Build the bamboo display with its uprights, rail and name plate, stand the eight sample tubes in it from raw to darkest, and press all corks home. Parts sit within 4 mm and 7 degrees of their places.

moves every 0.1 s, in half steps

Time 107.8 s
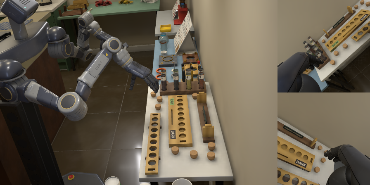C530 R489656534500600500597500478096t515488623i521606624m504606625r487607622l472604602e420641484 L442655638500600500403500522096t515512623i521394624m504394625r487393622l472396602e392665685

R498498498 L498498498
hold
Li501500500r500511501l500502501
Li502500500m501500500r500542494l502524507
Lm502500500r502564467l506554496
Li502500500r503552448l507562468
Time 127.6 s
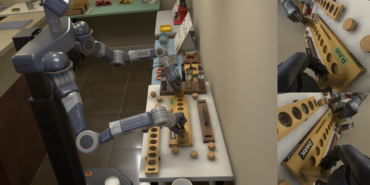C530 R527710517550587501505496600027t514525624i524567625m507567626r490541559l478541553e430681478 L535710618549587496509500600027t515474624i524433626m506433625r490458559l478460553e446678676

R498444502500502500500t501477500i500525500m500525500r501497504l501497504e512474482 L498448500500498500500t500525500i500475500m500475500l500501502
R498430500504512502500t501476500i500525500m500525500r500500505l501499505e512474484 L496440496498488504500t500525500i500476500m500476500r500500503l501502503
R498422500506522506500t500484500r500500504e512476486 L492442492494478506500t500516500r500500502l501501503
R498416500508528508500t500492500r500501503e514472484 L484450480494472508500r500500502
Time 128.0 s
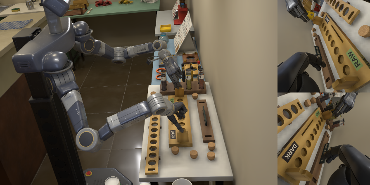C530 R527694517547588498516494598080t515499625i524595626m507594626r490540564l479539558e432676474 L534698617546589499497503600080t515501625i524406626m506406626r490459564l479462557e448674678

R498414502510532508500r500500502l500500502e516468482 L477460466492468508500r500501503
R494414496510534508500e514464482 L471474455492468508500l500500501
R488414492508532508500 L465490451492468510500l500500501
R478420484508532508500 L465500449492468510500
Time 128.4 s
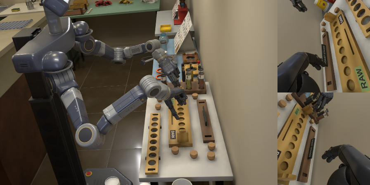C530 R525675516540591493541489591082t515498625i524595626m507595626r490540566l479539560e434668470 L528694607540592504472507596082t515502625i524405626m506405626r490460566l479462558e448675677

R466428475510534510500 L465506449492466510500l500499501
R453442463510534510500 L465508451492466510500
R443458455508532508500 L463508451492468508500
R437476451508532508500e452498477 L465508451492468508500
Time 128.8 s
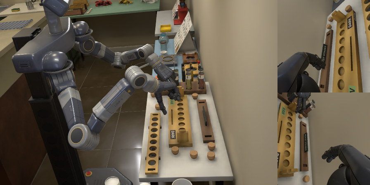C530 R514664507532594490563487576082t515498625i524595626m507595626r490540566l479539560e429665465 L520695596532594508449510585082t515502625i524405626m506405626r490460566l479461559e448680672

R435492449510534510500e444506481 L465508449492468510500
R435508449510534510500e440520491 L465508451492468510500
R437522451508532508500e438528499 L465508451492466510500
R441536455508532510500 L465508451492466510500
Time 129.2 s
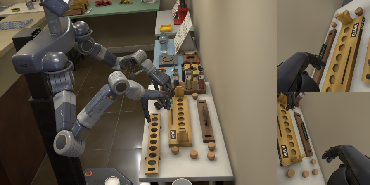C530 R500667495523597490581487557082t515498625i524595626m507595626r490540566l479539560e415669463 L512698585522597508428510569082t515502625i524405626m506405626r490460566l479461559e450684663

R449548459508532510500 L467508453494468508500
R459562469508532510500 L467508453494468508500e519504452
R468572477508534510500 L465508453492468510500e521502450
R480578486508534508500 L465512453492468510500e517504448
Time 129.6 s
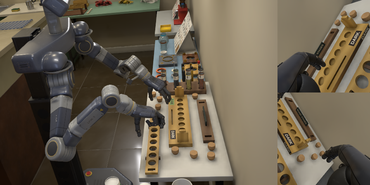C530 R491682488513599492594490533082t515498625i524595626m507595626r490540566l479539560e403679469 L505700574513599507413508549082t515502625i524405626m506405626r490460566l479461559e454686652

R488582492508532508500 L467514455492466510500
R494582498508532510500 L469520457492466510500
R498582500508532510500 L473530461492468508500
R500580500506532508500e485538550 L479540472492470508500
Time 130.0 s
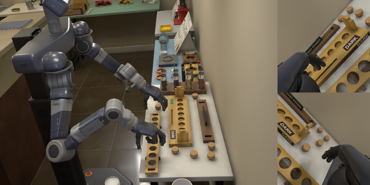C530 R490701488504600497600496508082t515498625i524595626m507595626r490540566l479539560e397690481 L498705564505600504403504525082t515502625i524405626m506405626r490460566l479461559e456688640

R500576502506530508500e487532548 L484544482494472508500
R498560502506522506500e491524540 L490538492496476506500
R498540502504516504500e495518528 L496528500496484504500
R498520502 L498514502496492502500
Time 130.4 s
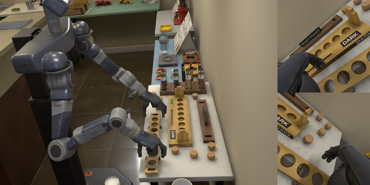C530 R490713488500600501600500492082t515498625i524595626m507595626r490540566l479539560e395696490 L497713563500600500400500509082t515502625i524405626m506405626r490460566l479461559e453691636

hold
hold
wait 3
L500498502
hold
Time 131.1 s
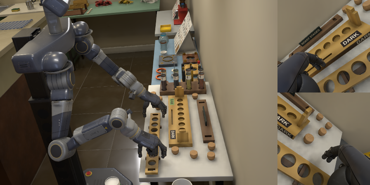C530 R490713488500600500600500492082t515498625i524595626m507595626r490540566l479539560e395697490 L497713562500600500400500509082t515502625i524405626m506405626r490460566l479461559e453691636

hold
hold
R498520502500502500500t500507500i500492500m500492500 L498520502t500493500i500507500m500508500
R500540502t500511500i500489500m500489500 L498540502t500489500i500511500m500512500
R498538502i500489500m500489500 L498540504t500489500i500511500m500512500
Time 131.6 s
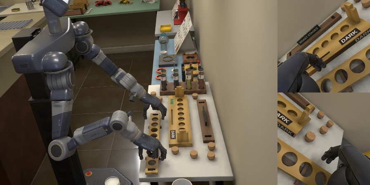C530 R490718488500600501600500491070t515504625i524589626m507589626r490540566l479539560e394698493 L497718562500600500400500509070t515496625i524411626m506412626r490460566l479461559e450693637

R498528502t500510500i500490500m500489500 L500528502500500500500t500490500i500510500m500506500
R498516502t500508500i500495500m500495500 L500516502t500497500i500504500m500505500
R498506502t500502500i500495500m500495500 L498508502t500497500i500504500m500504500
Rt500498500i500498500 Lt500497500
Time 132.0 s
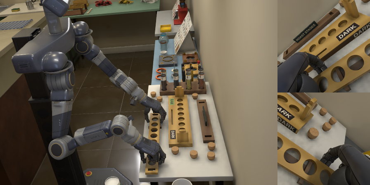C530 R490722488500600500600500491052t515513625i524580626m507580626r490540566l479539560e393700497 L497722563500600500400500509054t515489625i524420626m506420626r490460566l479461559e448694637

R498494502t500507499i500495499m500495498r500500499l500500499 L498494500
R498466502498500498500t501518498i499491499m499491498r500500497l500500497 L498464500500500498500t500497499i500502499m500503499e520486496
R500432504498500496500t502526495i499488498m499488496l501500497 L500432504t501487498i499507499m500508498r500500498l500500498e532478495
R508418514500500496500t502523496i499490498m500489497r500500497 L508418514500500496500t502477496i499512498m500512497r500500497e534476497
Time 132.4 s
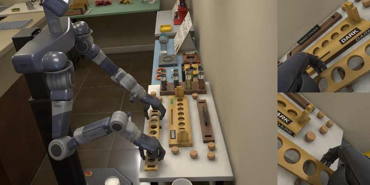C530 R491715488501600500600499491049t515514624i524578625m506578625r490540563l479539557e394698493 L497715563501600500400501509051t515487624i524421625m506422625r490460566l479461559e452692637

R519420528500500496500t502520497i499489499m500489498r500500497l501501497 L519420528500500496500t502477496l501500497e532476505
R541442549500500496500t501515498i499492499m500491499 L539442549498500496500t501479497i499511499m499511498r500500497e518482524
R557464567500500496500t501511499i500494500m500493499r500500497 L555464567498500496500t501483498i499509499m499509498r500500497l501499498
R563476575500500494500t501508499i500495499m500494499r500500497l500500498 L563476575500500496500t501487499i499507500m500507499l500499498
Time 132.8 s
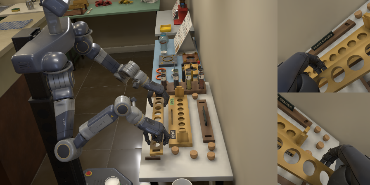C530 R499702498504600500600496491049t515513624i524577625m506578625r490540560l479540554e407692483 L505702572504600500400504509049t515486624i524422625m506423625r490460562l479461556e455688642

R563478577498500494500t501506499i500496499m500496499l500500498e578476485 L563480577500498494500t501491499i500505499m500505499r500500497l500500498
R563478575498500494500t500505500i500497500r500501499l500501499e584472490 L563478575500498494500t501493499i500504499m500504499l500500498
R563478575500500494500t500505500i500498500m500497500r499502500e586472502 L563478575500500494500t501494500i500503500r500499497l500499498
R563478575500500494500t500507500l500501501e584472510 L563478575498500494500t501495500i500502500m500503500r499499499l500499499
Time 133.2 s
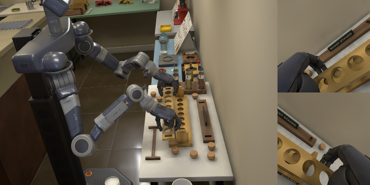C530 R514698514507600499599493491050t515511624i524577625m507577625r490541558l479541553e425687482 L520698589508600500401508508050t515488624i524422625m506423625r490460559l479460553e455687651

R563480573500500494500t501509499i499497499m500496499e580470517 L561480573t500494500i500503500l500499500
R555494565500500494500i499497500e564478523 L553494567500500496500t500492500
R545510555l500500499 L543512555500500494500m500504499r500499500
R525528532500500496500r500500499 L525528532t500493500
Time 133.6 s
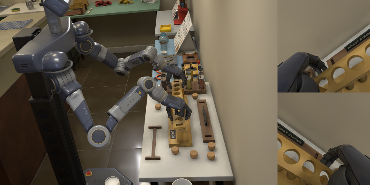C530 R527697529510599499599490491050t515512624i523577625m507577625r490542559l478541553e440682486 L533697604511599499401511508050t515488625i524422626m506422626r490459559l478459553e453685657

R508538512 L508536512t500494500m500503499
R498526502t501507500 L498526500500500498500t500495499r500500501l500501501
R496508498500500498500t501506500m499497500l501500501 Lt501492499m500504499
Rr500500501 Lt501491499i500504500r500500499l501500500
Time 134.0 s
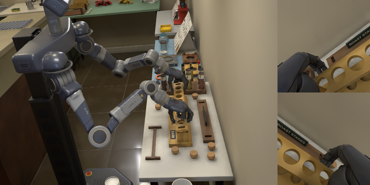C530 R528702530512599499599488491050t515512624i523577626m507577625r490542558l478541553e438684488 L534702605512599499401512508050t515488624i524422626m506422626r490458559l478460554e450688657

Ri500498500 Lt501490499r500499498l500499499
Rr500500501 Lt501492499l500499498
Lt501493499l500500499
Lt500495500i499503499m500503499r500500501l501500500
R498498498 Lt500496500i499502499r500501502l501501502
Rt501506500r500500501l500499501
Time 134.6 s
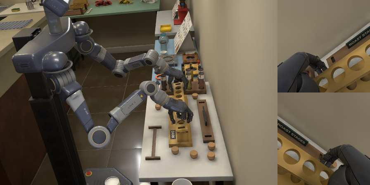C530 R528702530512599499599488492050t515512624i524578626m506578626r490542559l479541554e438684488 L534702605512599499401512508051t515488624i524422625m507423625r490458559l479459553e450688657

Rt501505500 Lt501492500i500503500r500501502
R498498500 Lt501488499i500505500m500505499r500500499
Rt501506499 Lt501487499i500506500m500506499r500499498l500499498
Rt501507499i500497499 L498500502500500498500
R500500502498500498500m500496499r500500499 L500502502498500496500t500490499i499505499m499505499r500499498
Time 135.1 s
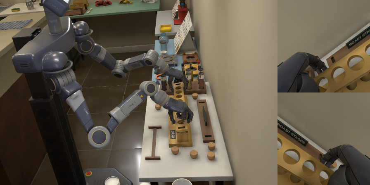C530 R528702530512599499599488492050t515512624i524577625m506577626r490542560l478540555e438684488 L534703605513599499401513508050t515487624i524422626m507422625r490458558l478459552e450688657

R500502502498502496500l501500499 L502504502t500493499i499504499m499504499
R498502502t500506500m500497499 L500504502t500494499i500503499
R498502500 L500502502t500495500i500502500m500503500r500501501l500500501
R500500500 L500500500t501493500i500503500m500503499
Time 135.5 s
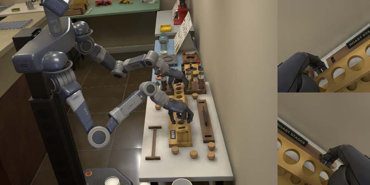C530 R529703530514599498599486491050t515512624i524577625m506577625r490541559l479540554e437685488 L535703605513599498401514508051t515488624i524422625m506422626r490458558l478459553e449688657

R502500500500500502500t501509500m500496499 L502500500500500502500t501490500i500504500m500504499
R502500500500500506500t501510499i499496500m500495499r500501499l500501499 L502502500500500506500r499499499
R502502500500500510500r500501498 L500502500500500508500t500491499l500500499
R502504500502500512500l500501498 L500502500502500510500t500492499
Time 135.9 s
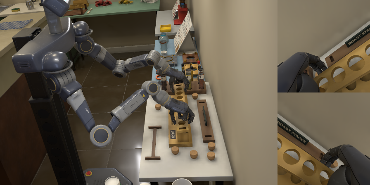C530 R529704530508600498599492491050t515512624i523577625m506577625r490542558l478541553e440683489 L535704605509600499401509508050t515487625i524422625m506422625r490458558l478459553e450687657

R500504500502500510500t501509500r500501498 L500504500502500512500t500493499e522482502
R498504500502500510500t501507500i500497500m500496499r500500499 L500506500500500510500t500494500i499503500r500500501l501500501
R498506500500500508500t500506500i500498500r500500501l500500501 L498506500500500506500m500503500r500501501
R498508500m500497500r500499502 L498506500500500504500
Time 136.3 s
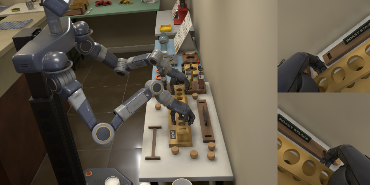C530 R529706530501600499600498491050t515512625i524577626m506577625r490542558l478541552e442682489 L535706605502600499400502508051t515488625i523422626m506422626r490458558l478459553e453685657

R498506500m500497499l501499502 L498504500t500492499m500504499
Li500504499
hold
Rt501507499 Lt500494499
Rt501508499i500497499m500496499
Rt501509499i500496499l500501499 Lt501491500
Rt500506500i500497500r500500499 Lt500493500i500503500
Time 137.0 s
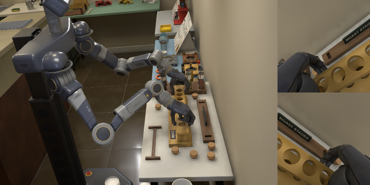C530 R529706530501600499600498491050t515512624i524577625m506577625r490542559l479541553e442682489 L535707605501600499400501508050t515488624i524422625m506423625r490458559l478459553e454685657

R498498500t500502500i500499500m500499500l500500499 Lt500498500i500501500m500501500
Rt500499500i500501500m500501500r500500501l500499501 Lt500501500i500499500m500499500
Rt500498500i500503500m500503500r500500501 Lt500502500i500498500m500498500
R498496500t500497500i500504500m500504500 Lt500503500i500496500m500496500
Rt500496500i500505500m500505500 L498496502t500505500i500495500m500495500
R498494500t500493500i500510500m500509500r500500502l500500502 L498492502t500507500i500491500m500490500r500501503l500500502
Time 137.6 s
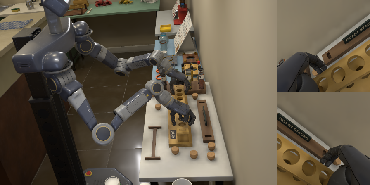C530 R529706530502600499600498491058t515509624i524581625m506582625r490542559l478540554e442682489 L535706605501600499400501508058t515491624i524418625m506419625r490458559l478459553e454685657

R498482500t500495500r500498503l500500503 L498482500t500505500m500492500r501502503l500500503
R498470502r500498504l500500503e514484492 L498470498i500495500r501502504l501502505
R498468500i500501500m500502500r500498503 L498470500r500501503l501502503
R498476500r500500502l500500502 L498476500l500501503
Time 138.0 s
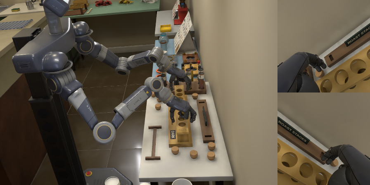C530 R529701530502600499600498491070t515504624i524589625m506589625r490539563l478540557e444679488 L535701605501600499400501508070t515496624i524411625m506411625r491461563l479461558e456683657

R498486500r500500502 L498486500r500500502
Rt500501500
Rl501500501 Lr500500502
Rr500501501l501499501 L498498500r500499501
Rt502508500i497495500m497494500
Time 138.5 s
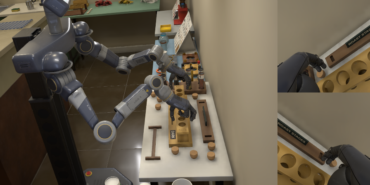C530 R529699530502600499600498491069t515504624i524589625m506589625r490540566l479539559e445679488 L535700605501600499400501508070t515496624i524411625m506411625r490460566l478460559e456682657

Rt502515501m497495501
Rt501514501m497495501
Rt501514500m499492499
Rt501514499m500492499
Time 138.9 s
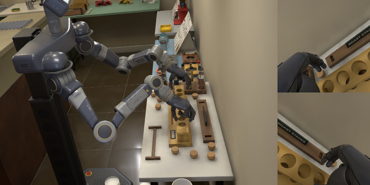C530 R529699530502600499600498491049t516519625i521584625m503582626r490540566l479539559e445679488 L535700605501600499400501508070t515496624i524411625m506411625r490460566l478460559e456682657

Rt502514499m501493499
Rt502514498m501493498
Rt502514497m501493498
Rt502514497m500493498
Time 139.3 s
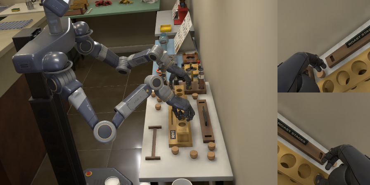C530 R529700530502600499600498491024t519538623i521584625m504571623r490540566l479539559e445679488 L535700605501600499400501508070t515496624i524411625m506411625r490460566l478460559e456682657

Rt502513497m500493498
Rt502511497m500493498
Rt502511496m500493497
Rm500493497
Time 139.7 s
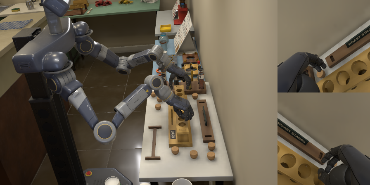C530 R529700530502600499600498491006t521552619i521584625m504563621r490540566l479539559e445679488 L535700605501600499400501508070t515496624i524411625m506411625r490460566l478460559e456682657

R500498504500500498500m500493497 L494494502500502500500t500495500i500504500m500504500
R516502522500500490500m500494497 L482474512500508500500t500492500i500506500m500507500
R535506545498498482500m500494497 L468450523500516500500t501494500i500503500m500503500
R549510561498498474500m501494496 L449442535500522500500t500498500i500503500m500502500
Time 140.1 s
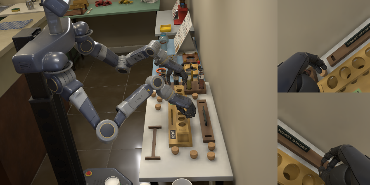C530 R536701537511599498599489492000t522555617i521584625m504555617r490540566l479539559e446679490 L530693608501600499401502517059t515490624i524416625m506416625r490460566l478460559e456682659

R557512571499500468500m501494496 L433442547502526500500t500496500i500505500m500505500e475494544
R559516573499500468500m500494496 L425446551502528502500t500496500m500505500e469494547
R559520571499500470500m500494496 L423448551500528502500t500496500i500504500m500505500
R555530565498500478500m500495496 L425452551500528502500t500496500i500502500
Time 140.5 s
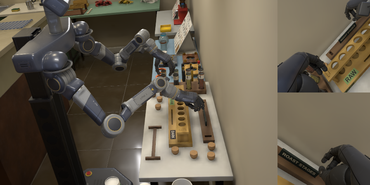C530 R550705552532595497594468492000t522556617i521584625m505547612r490540566l479539559e451680500 L514681620501600499407502536050t515486624i524421625m506421625r490460566l478460559e449681669

R549536557m500495496e533488547 L431456547502526502500t501489499i499505500m500505499r500500498l501500498
R535536539500500496500m500495495e525488534 L445464535502520502500t500498500i500502500m500502500r499500500l501501500
R518532518m500495495e510496522 L462474523500514502500t500502500i500499500m500499500r500500501
R506520506502500498500m499495495e502502510 L478486512500508502500i500498500m500498500
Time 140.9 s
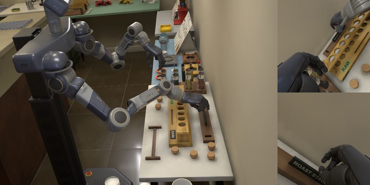C530 R556713560534594496594466493000t522556617i521584625m505541606r490540566l479539559e456679508 L504674627501600500413501549046t515483624i524422625m506422625r490460566l479461559e444681674

Rm500495495 Lt500503500r500500501l500500501
Rm500496495
Rm500496495 L498498498
R498500498m501496495
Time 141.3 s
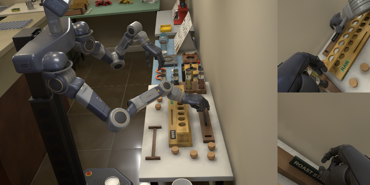C530 R557713560535594497593465492000t522556617i521584625m505536600r490540566l479539559e456679508 L504674627500600500413500549048t515485624i523422625m506422625r490460566l479461560e444681675

R496514498500500498500m501496495
R496530498m501496495
R498532498m500497495
R500528498m500498496
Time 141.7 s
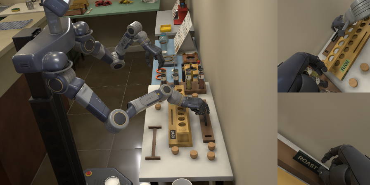C530 R557719560535593497593464492000t522555617i521584625m505532594r490540566l479539559e455681509 L504674627500600500413500549048t515485624i523422625m506422625r490460566l479461560e444680675

R502518498m500499497
R502508498m500499497
R500502498m500499497
hold
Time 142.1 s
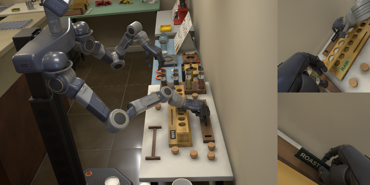C530 R557721560535593497593464492000t522555617i521584625m505532592r490540566l479539559e455681510 L504674627500600500413500549048t515485624i523422625m506422625r490460566l479461560e444680675

Rm500500497
hold
Ri500493500m500500497
Ri501494500m500500497
Ri501494500
Ri500495500m500500497
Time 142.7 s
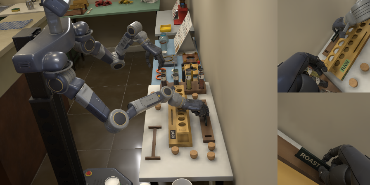C530 R557721560535593497593464492000t522556617i522578626m505532589r490540566l479539559e455681510 L504674627500600500413500549048t515485624i523422625m506422625r490460566l479461560e444680675

Ri500495500m500500497
Ri500495500
Ri500495500m500500497
Ri499495500
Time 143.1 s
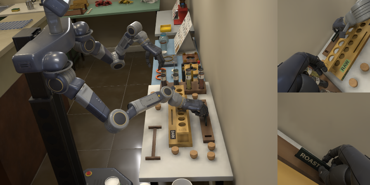C530 R557721560535593497593464492000t522555617i522573626m505533587r490540566l479539559e455681510 L504674627500600500413500549048t515485624i523422625m506422625r490460566l479461560e444680675

Rt498501500m500500497
Rt497501500i499495500
Rt496501500m500500497
Rt496501500i500494499
Ri500492499
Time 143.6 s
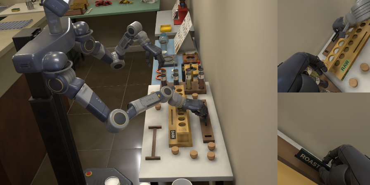C530 R557721560536593497593464492000t519555618i521570626m505533584r490540566l479539559e455681510 L504674627500600500413500549048t515485624i523422625m506422625r490460566l479461560e444680675

Ri501492499
hold
R498488498
R498468498
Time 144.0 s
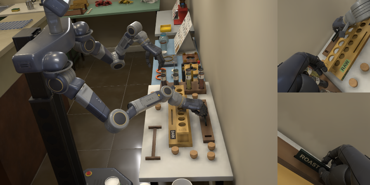C530 R557719560535593497593464492000t519554619i522569626m505533584r490540566l479539559e455681510 L504674627500600500413500549048t515485624i523422625m506422625r490460566l479461560e444680675

R488446500
R472430505e502488482
R452428509e496494480
R432434513e488504482
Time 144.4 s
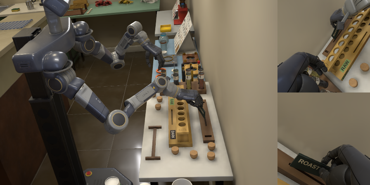C530 R550705561536593497593464492000t518554619i522569626m505533584r490540566l479539559e455680506 L504674627500600500413500549048t515485624i523422625m506422625r490460566l479461560e444680675

R420440515498500498500e484512488
R414444516494502492500e482516494
R412446518492504490500e486514502
R412448520490506488500e492512508
